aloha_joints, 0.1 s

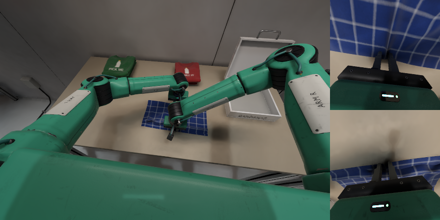R joints 91 8 -128 106 -110 55 -74, 455 3 814, 11 1 -99, 0 100 1, 19. L joints 67 13 -90 75 -114 78 -116, 628 3 814, 6 0 -100, 0 100 0, 20. Torso joints 691. Base. Head 8 55. Camera 127 10 1471, 56 8 -82, 14 -99 0
[1.169, 0.225, -1.564, 1.301, -1.985, 1.363, -2.021, 0.18, 1.583, 0.145, -2.231, 1.858, -1.915, 0.963, -1.285, 0.17, 0.691, 0.000, 0.000, 0.000, 0.139, 0.960]

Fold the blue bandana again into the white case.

[1.167, 0.226, -1.565, 1.300, -1.986, 1.360, -2.022, 0.15, 1.582, 0.145, -2.232, 1.857, -1.915, 0.961, -1.286, 0.17, 0.691, 0.000, 0.000, 0.000, 0.138, 0.960]
